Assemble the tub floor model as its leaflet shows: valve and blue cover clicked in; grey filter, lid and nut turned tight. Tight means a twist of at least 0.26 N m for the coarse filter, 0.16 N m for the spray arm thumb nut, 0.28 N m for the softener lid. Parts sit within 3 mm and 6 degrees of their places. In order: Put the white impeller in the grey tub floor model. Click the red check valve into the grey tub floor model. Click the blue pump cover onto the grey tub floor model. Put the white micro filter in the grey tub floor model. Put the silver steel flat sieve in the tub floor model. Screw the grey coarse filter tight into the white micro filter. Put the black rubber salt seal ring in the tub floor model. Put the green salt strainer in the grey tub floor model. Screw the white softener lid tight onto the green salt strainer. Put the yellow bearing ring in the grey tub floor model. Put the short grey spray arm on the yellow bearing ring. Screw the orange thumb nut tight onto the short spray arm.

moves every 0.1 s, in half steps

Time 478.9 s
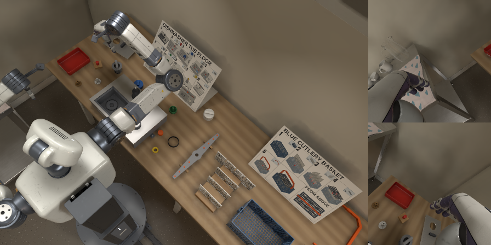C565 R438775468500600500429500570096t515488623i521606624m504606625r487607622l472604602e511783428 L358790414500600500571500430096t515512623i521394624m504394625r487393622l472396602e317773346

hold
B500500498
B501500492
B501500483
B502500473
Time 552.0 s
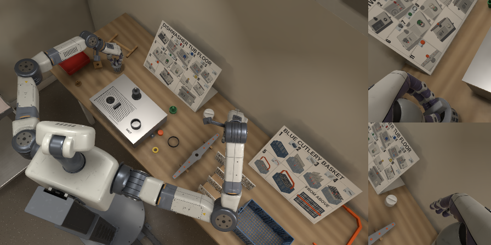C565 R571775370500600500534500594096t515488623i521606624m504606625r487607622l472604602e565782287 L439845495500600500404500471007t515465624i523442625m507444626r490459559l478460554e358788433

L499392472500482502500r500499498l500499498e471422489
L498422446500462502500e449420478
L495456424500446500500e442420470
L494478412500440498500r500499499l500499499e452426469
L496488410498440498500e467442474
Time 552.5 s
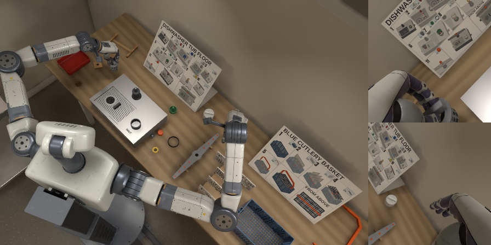C565 R570775370500600500534500594096t515488623i521606624m504606625r487607622l472604602e565782287 L438828481500600501419500441006t516464624i523442625m507443626r490458557l478458552e347768428

L498498412498440500500e478474484
L497502408498436500500e487502495
L496500400498426500500e501520506
L495498388498418500500e526506513
L494498382500414500500
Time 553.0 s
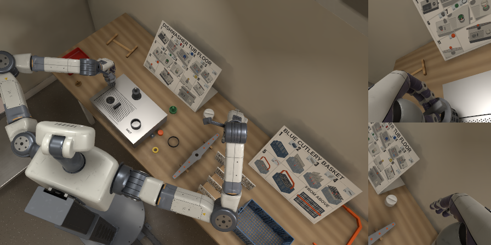C565 R570775370500600500534500594096t515488623i521606624m504606625r487607622l472604602e565782287 L437828457500600499466499406006t516464624i523442625m507443626r490458556l478458551e345767427

L495502390500420500500
L498520418500440502500
L498536450498464502500
L498530480498484502500
L497514494
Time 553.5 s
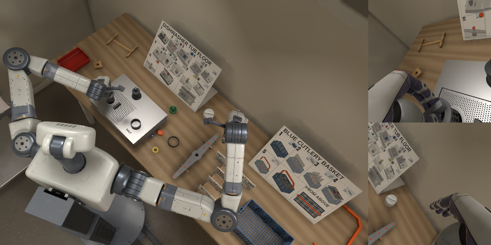C565 R571775370500600500534500594096t515488623i521606624m504606625r487607622l472604602e565782287 L436832439501600501509501400006t516464624i523442625m507443626r490458556l478458551e358766431

hold
Lt501479492i499509497m498512494r500499499
hold
hold
L502514500500500504500
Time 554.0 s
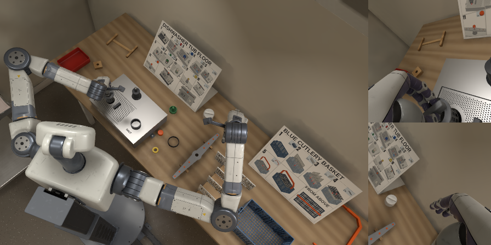C565 R571775370500600500534500594096t515488623i521606624m504606625r487607622l472604602e565782287 L436832439500600500509500400006t515464624i524442625m505443626r490457556l478458551e359766431

L504526498505500505500
L506538497505500505500e525512509
L504540498e519510506
L500542500
L498540500
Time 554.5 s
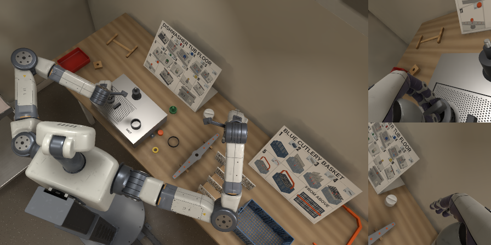C565 R571775370500600500534500594096t515488623i521606624m504606625r487607622l472604602e565782287 L437841438497600503509503400006t515464624i524442625m505443626r490457556l478458551e363769432

L500534500
L500526500
L500514500
hold
hold
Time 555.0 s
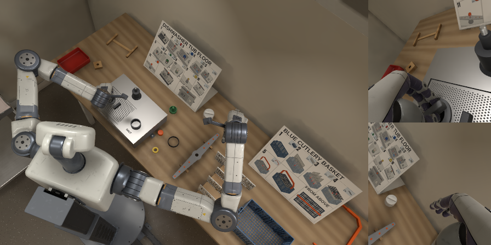C565 R571775370500600500534500594096t515488623i521606624m504606625r487607622l472604602e565782287 L437846439497600503509503400006t515464624i524442625m505444626r490457556l478458551e364773433

hold
L500502500500524500500t501475489i498511495m500513493
L500502498500554500500t504463481i496518492m500519489r500500501l501501500
L500502498500586500500t504461478i496519491m499520488e413492478
L500502498498606500500t504460478i497520491m500521488r499500500
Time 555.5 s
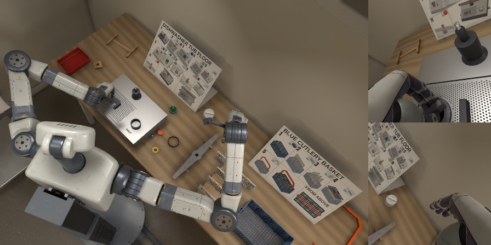C565 R571775370500600500534500594096t515488623i521606624m504606625r487607622l472604602e565782287 L437847438498600503468503405005t515463624i523442625m506444625r490457556l478459551e355772431

L500502498500610498500t504461478e401494461
L502502498500606498500i495519492
L502502496500590498500t506459477i491513494m499522487e452474471
L500502496500574498500
L500502498500560498500t508459477i493514493
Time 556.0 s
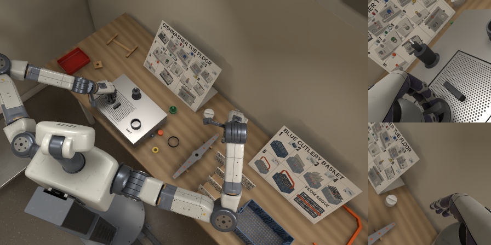C565 R570775370500600500534500594096t515488623i521606624m504606625r487607622l472604602e565782287 L437847438501600504410503456005t513464624i524443625m506444626r489457556l478459551e338767423

L500502500498554500500i495518491
L500502500500552500500
L502502502500550500500e498510502
L502502502500550500500i503520491m499520489e483552506
L502502500500550500500
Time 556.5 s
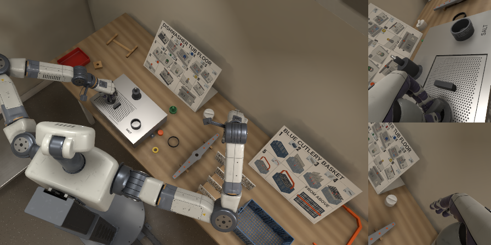C565 R570775370500600500534500594096t515488623i521606624m504606625r487607622l472604602e565782287 L437847438502600503400502499004t517464624i516443624m505447625r489457556l478459551e338767423

L502502500500550500500t503460477i503521490m500517489
L502502500500560500500
L502502498498580500500t500460478m500516491
L502504496498596500500t499460478i497520491m500517490
L500504496498608500500e570540534
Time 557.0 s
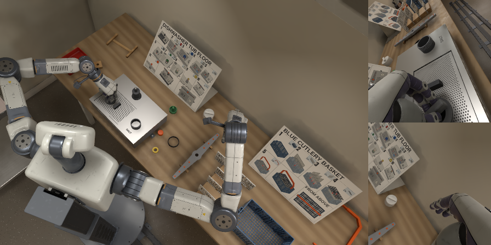C565 R570775370500600500534500594096t515488623i521606624m504606625r487607622l472604602e565782287 L437847438504600501419503559005t518464624i524443625m506446625r489457556l478459551e342780427

L500504496500616500500i496518492e591522536
L500504496500620502500
L500504496498622502500e610510527
L498502496498624502500
L498502498498620502500e602498512
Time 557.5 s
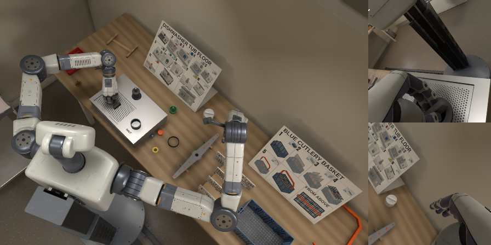C565 R571775370500600500534500594096t515488623i521606624m504606625r487607622l472604602e565782287 L437847438504600497509503600005t517465624i525443625m507445625r489457556l478459551e365784435

L498502498500606504500
L498502498500590504500
L496502500500578504500t497459477m498516490e554492500
L496502502500566502500t494459477i495520491m499513492
L495502505502554502500t491459477i495520491m499510494e534476498
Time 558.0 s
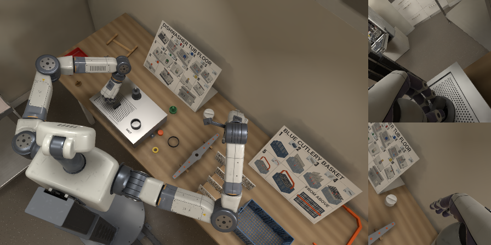C565 R571775370500600500534500594096t515488623i521606624m504606625r487607622l472604602e565782287 L437847437501600495569503572002t526464624i525440626m505453622r489457556l478459551e381782435

L493502505502542502500t489460477m499507496e524472497
L495502507502526504500t487460477i496522490m501504498e520480498
L495502505
Lt486462477i499525489
Li498528487
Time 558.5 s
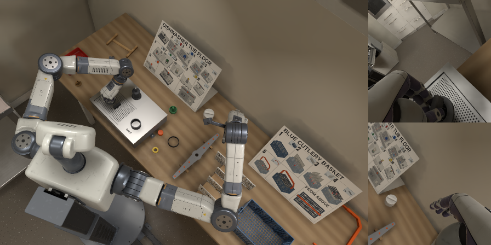C565 R571775370500600500534500594096t515488623i521606624m504606625r487607622l472604602e565782287 L437847437500600495579503561000t526461623i518440625m505452622r489457556l478459551e384779435

Lt488463479m500505497
Lt495481493i501515495m500502499
Lt499500500i499500500m499500500
Lt499502500i498497500m500497500
Lt499504500i499495500m500495501
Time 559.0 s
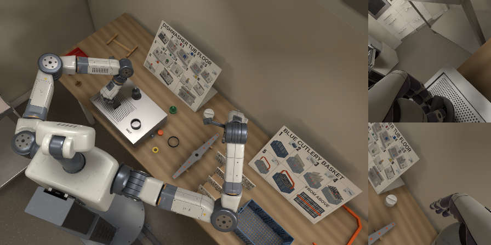C565 R571775370500600500534500594096t515488623i521606624m504606625r487607622l472604602e565782287 L437847437500600496579503561005t527464624i519437626m505451622r489457556l478459551e384779435

Lt495512500i500488500m500483502r500501502l500501501
L496500502t491515500i503484499m501476502r501503504l500501503
Lt492510500i503490499m501482501r501503505l501503504
Lt494504500i503501500m501493501r500501506l501501505
Li502506500
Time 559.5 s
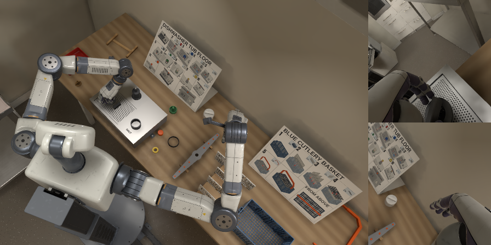C565 R571775370500600500534500594096t515488623i521606624m504606625r487607622l472604602e565782287 L436847438499600496579503561036t517478624i522425625m506428625r490460563l479461556e384779435

Lt498500500i502505500r500499503l500500503
L500484500r500500502
L500458500r500500502l500500502
L491436511500490500500e483464496
L473428525500476500500e471446493
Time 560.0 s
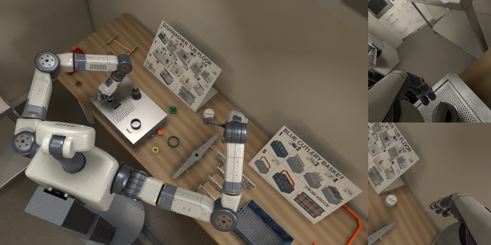C565 R571775370500600500534500594096t515488623i521606624m504606625r487607622l472604602e565782287 L435838439499600496577503564034t515478624i524428625m506429625r490460566l478461559e383775435

L451432548502456500500e451446492
L433440566502440500500e433464492
L420448578502430502500e429482492
L415448582502426502500e431488492
L420452578502428502500e441492491
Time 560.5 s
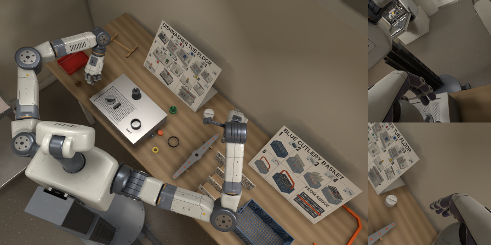C565 R570775370500600500534500594096t515488623i521606624m504606625r487607622l472604602e565782287 L417823456500600498532502595034t515478624i524428625m506429625r490460566l478461559e368766432

L426454573502432502500e451496492
L439462561502442502500e465496492
L451468548502456502500e475494493
L469482530502472502500
L485492514
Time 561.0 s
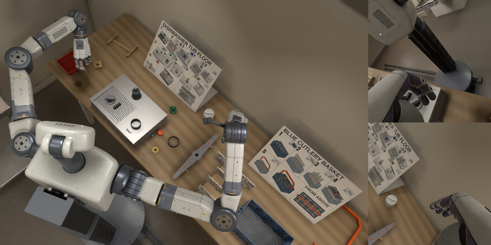C565 R570775370500600500534500594096t515488623i521606624m504606625r487607622l472604602e565782287 L405816469500600499492501600034t515478624i524428625m506429625r490460566l478461559e359765431

hold
L502500500
hold
hold
L502502498500496500500t500502500i500498500m500497500
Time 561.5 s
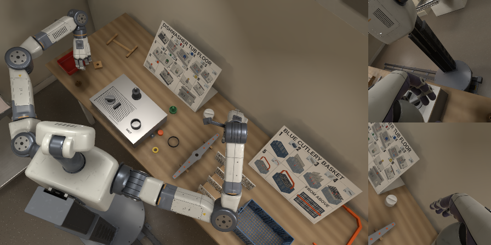C565 R571775370500600500534500594096t515488623i521606624m504606625r487607622l472604602e565782287 L405816469500600500492500600034t515478624i524428625m506429625r490460566l478461559e359765431

L511506489500478500500t500506500i500494500m500494500
L522514479500456500500i500495500
L533520468502434500500e444498482
L540524461502418498500e427498474
L545526455500408498500e416510469
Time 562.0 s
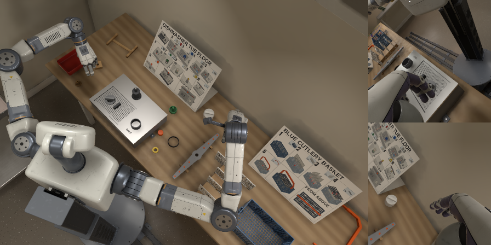C565 R571775370500600500534500594096t515488623i521606624m504606625r487607622l472604602e565782287 L412820462499600500445499584046t515484624i524423625m506423625r490460566l478461559e349765428

L545526455500404498500e413516466
L545526455500404498500e421508463
L547526454502404498500e431494460
L547526454502406498500e447482462
L545524456502408498500e468466467
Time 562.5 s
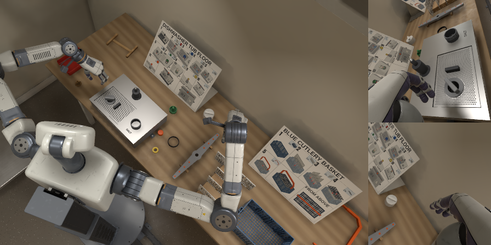C565 R570775370500600500534500594096t515488623i521606624m504606625r487607622l472604602e565782287 L423827451498600500402498518046t515484624i524423625m506423625r490460566l478461559e332765419

L540520463502420496500e487454475
L535516468502434496500
L531516472500442498500
L527516473500448500500
L523514475500452500500e542442495
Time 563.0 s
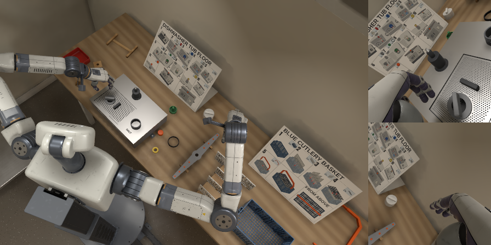C565 R570775370500600500534500594096t515488623i521606624m504606625r487607622l472604602e565782287 L431832444499600500407499464046t515484624i524423625m506423625r490460566l478461559e335751415

L523514475500452500500e531476506
L522514477500454498500e520512518
L518528484500462498500e511544529
L515548490500472498500e506570538
L507552495500482500500e502578534
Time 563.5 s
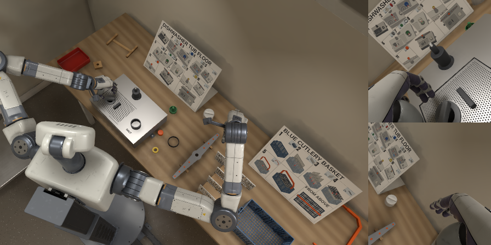C565 R571775370500600500534500594096t515488623i521606624m504606625r487607622l472604602e565782287 L436839439500600499423500437046t515484624i524423625m506423625r490460566l478461559e340755420

L504542498e495564523
L500534500
L500530500
L500522500
hold
